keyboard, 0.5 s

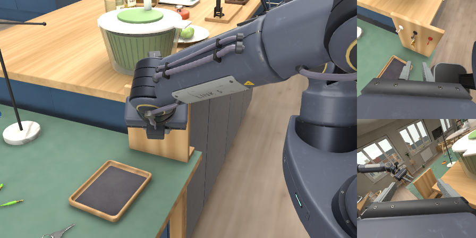R 142 293 879, -79 7 -60, -52 43 74, 110. L -42 401 608, -4 76 65, 100 5 0, 28. Camera 1350, 0 53 85, 100 0 0

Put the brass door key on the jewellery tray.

L> a23 f41 w58 k1 e9 l3
